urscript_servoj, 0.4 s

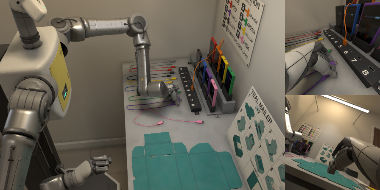R joints -14 68 -71 120 -110 -75 145, 279 -239 93, 84 31 -45, 48 -2 88, 9, tips 17 33 122, 18 68 124, 7 47 81, -11 44 71. L joints 76 39 -118 104 38 -84 -163, 651 211 1, 50 -8 -86, -14 -99 1, 3, tips 18 -36 120, 19 -64 121, 7 -46 75, -11 -44 68. Torso joints 803. Base. Camera 399 -912 1025, 3 76 -65, 100 -8 -4
servoj([-0.2375, 1.1923, -1.2314, 2.0863, -1.9247, -1.3043, 2.5309]) # right
rq_move(233) # right
set_thumb([0.017, 0.033, 0.122]) # right
set_index([0.018, 0.068, 0.124]) # right
set_middle([0.007, 0.047, 0.081]) # right
set_ring([-0.011, 0.044, 0.071]) # right
servoj([1.3213, 0.6741, -2.0596, 1.8170, 0.6640, -1.4736, -2.8401]) # left
rq_move(249) # left
set_thumb([0.018, -0.036, 0.120]) # left
set_index([0.019, -0.064, 0.121]) # left
set_middle([0.007, -0.046, 0.075]) # left
set_ring([-0.011, -0.044, 0.068]) # left
set_torso([0.803])
set_base([0.000, 0.000, 0.0000])

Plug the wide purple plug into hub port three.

servoj([-0.2388, 1.1939, -1.2316, 2.0882, -1.9257, -1.3054, 2.5305]) # right
servoj([1.3397, 0.6881, -2.0574, 1.8455, 0.6798, -1.4920, -2.8433]) # left
rq_move(255) # left
set_thumb([0.022, -0.068, 0.106]) # left
set_index([0.025, -0.036, 0.103]) # left
set_middle([0.007, -0.046, 0.070]) # left
set_ring([-0.011, -0.045, 0.063]) # left
set_base([0.000, 0.000, 0.0001])
